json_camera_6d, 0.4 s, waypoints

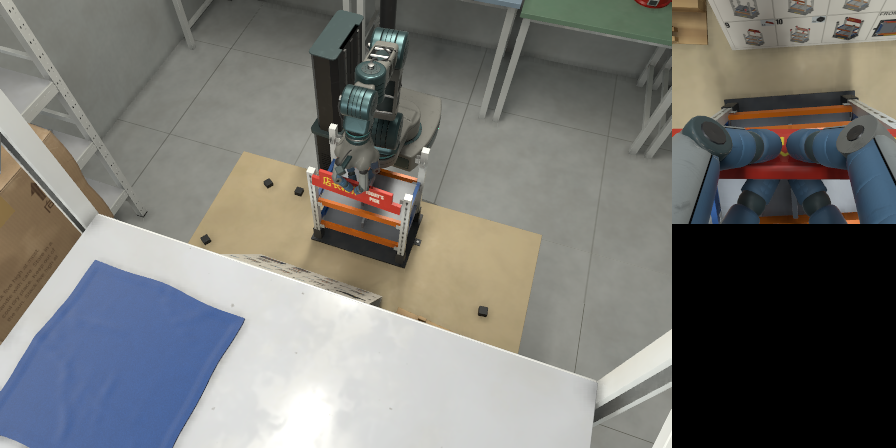R 51 -103 1347, 0 64 77, -33 -72 61, 13, tips 0 -16 156, 16 0 156, 0 17 157, -17 0 157. Base. Camera 1481, -4 -53 -85
{"arm": {"position": [0.051, -0.103, 1.347], "rotation": [-0.943, 0.256, -0.214, -0.334, -0.723, 0.605], "gripper": 0.013, "thumb": [0.000, -0.016, 0.156], "index": [0.016, 0.000, 0.156], "middle": [0.000, 0.017, 0.157], "ring": [-0.017, 0.000, 0.157]}, "base": [0.000, 0.000, 0.000]}

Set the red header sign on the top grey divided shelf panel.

{"arm": {"position": [0.054, -0.107, 1.349], "rotation": [-0.941, 0.266, -0.209, -0.338, -0.731, 0.593], "gripper": 0.000, "thumb": [0.000, 0.000, 0.148], "index": [-0.004, 0.001, 0.145], "middle": [0.001, -0.009, 0.141], "ring": [0.012, 0.001, 0.138]}, "base": [0.000, 0.000, 0.000]}
